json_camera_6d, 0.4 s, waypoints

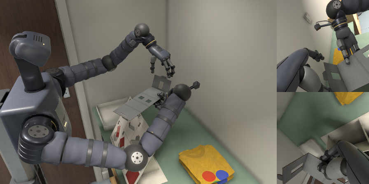R 103 21 1152, -52 -34 79, 19 85 49, 0, tips 15 40 123, 21 52 126, 4 50 125, -13 47 121, -27 49 110. L 111 -94 1165, 11 86 50, -78 -23 58, 87, tips 15 4 125, 23 -96 126, 6 -100 125, -10 -40 66, -21 -39 60. Camera 993, -6 -85 -52
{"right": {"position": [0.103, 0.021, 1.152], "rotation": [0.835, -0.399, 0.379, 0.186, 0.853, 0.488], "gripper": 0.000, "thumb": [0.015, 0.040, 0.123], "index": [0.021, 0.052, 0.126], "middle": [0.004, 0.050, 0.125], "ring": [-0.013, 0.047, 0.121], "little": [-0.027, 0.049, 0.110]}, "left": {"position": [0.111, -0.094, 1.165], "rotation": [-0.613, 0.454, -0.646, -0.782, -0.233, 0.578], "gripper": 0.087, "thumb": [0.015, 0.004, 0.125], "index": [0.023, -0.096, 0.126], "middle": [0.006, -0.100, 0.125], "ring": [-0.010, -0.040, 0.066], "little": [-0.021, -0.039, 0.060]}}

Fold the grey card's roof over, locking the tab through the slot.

{"right": {"position": [0.122, 0.025, 1.136], "rotation": [0.907, -0.170, 0.385, -0.056, 0.857, 0.513], "gripper": 0.000, "thumb": [0.017, 0.072, 0.106], "index": [0.018, 0.025, 0.111], "middle": [0.004, 0.046, 0.123], "ring": [-0.011, 0.041, 0.118], "little": [-0.027, 0.049, 0.110]}, "left": {"position": [0.093, -0.077, 1.125], "rotation": [-0.623, 0.351, -0.699, -0.752, -0.024, 0.659], "gripper": 0.053, "thumb": [0.015, -0.014, 0.125], "index": [0.023, -0.078, 0.126], "middle": [0.006, -0.081, 0.125], "ring": [-0.010, -0.040, 0.065], "little": [-0.021, -0.039, 0.059]}}
